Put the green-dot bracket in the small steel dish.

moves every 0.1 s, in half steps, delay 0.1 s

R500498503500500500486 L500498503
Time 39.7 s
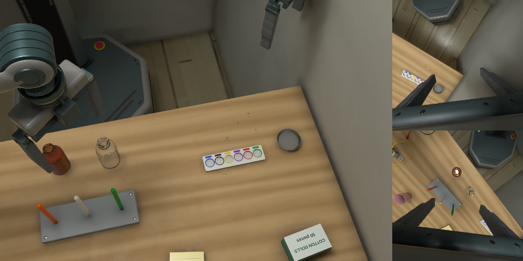C563 R443690343500600500560500580128e359634330 L550701422500600500560500580128e534666499

R512498504500502500500
R533500506499506498487
R566504507496510498500
R597510509496512498486
R617516513496514498500
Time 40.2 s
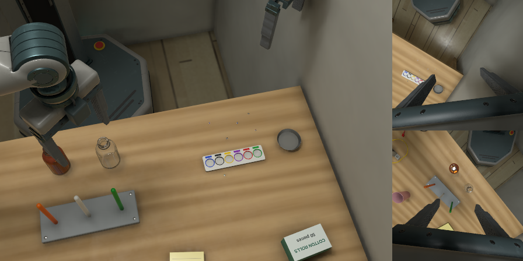C563 R451691343501600499563500577086e368634330 L550701422500600500560500580128e534666499

R626524516495514496486
R629532516495516496500
R626540516494516495487 L498498504
R625548514494516495500e617520527
R621556515494516495486e616520533
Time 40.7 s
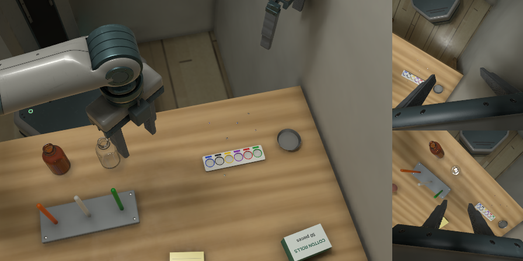C563 R477698346502600496571501570059e392636334 L550701422500600500560500580128e534666499

R618562514495516493500
R615568514497516495486
R610574510494516495500
R605584509494516495486
R596592508494516495500
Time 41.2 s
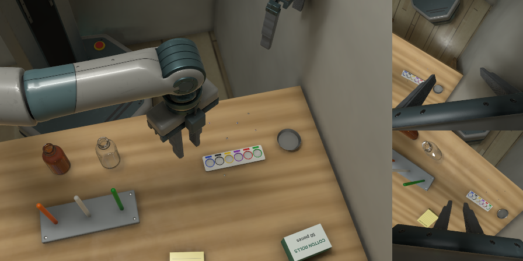C563 R500712348504600493579501562018e413643342 L550701422500600500560500580128e534667499

R589598505494514495500
R580606502494514495500
R569614500494516495500
R554610496497516495500
R537600493497514495500
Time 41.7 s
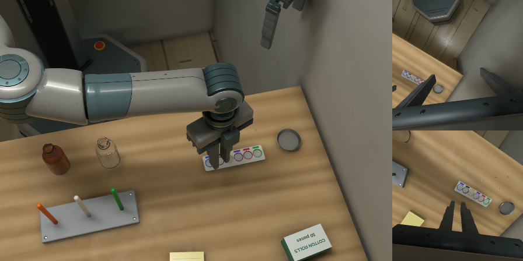C563 R517734349505599490585501553018e428655352 L550701422500600500560500580128e534667499

R523582494497510495500
R513564494495508496500
R504542495
R500522497498504497500
R499508498
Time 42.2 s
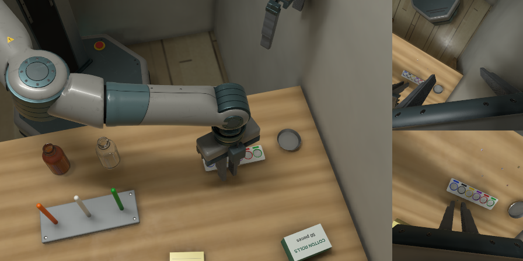C563 R520747347506599488588501548018e432662357 L550701422500600500560500580128e534667499

hold
R498498501500500500500
hold
hold
hold
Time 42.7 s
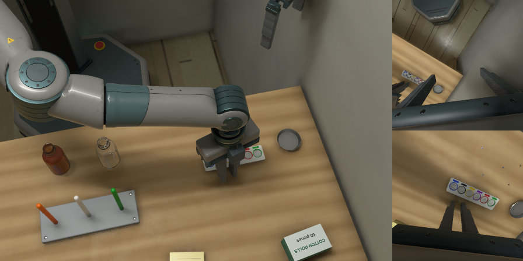C563 R520747347506599488588500547018e432662357 L550701422500600500560500580128e534667499

hold
hold
R497496502
R495496503
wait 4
R498500501
R496502501
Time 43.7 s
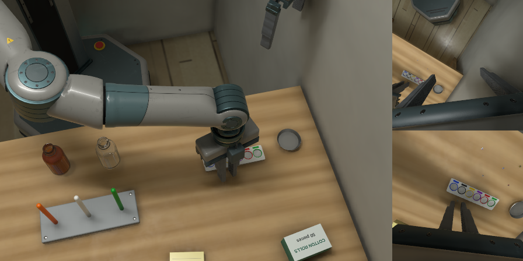C563 R520747347506599488588500547018e432662356 L550701422500600500560500580128e534667499

R496506501
R496508501
R496510501
R497510502
R497508502
